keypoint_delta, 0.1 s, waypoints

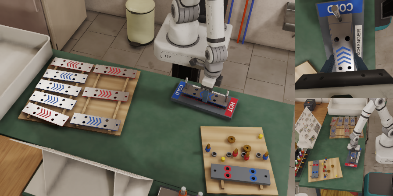R 255 1108 1041, -3 100 -3, 42 4 90, 54. Base. Camera 1156, 0 74 68, 100 0 0

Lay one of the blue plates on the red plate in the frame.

R498509499510500514498498489 B500500500
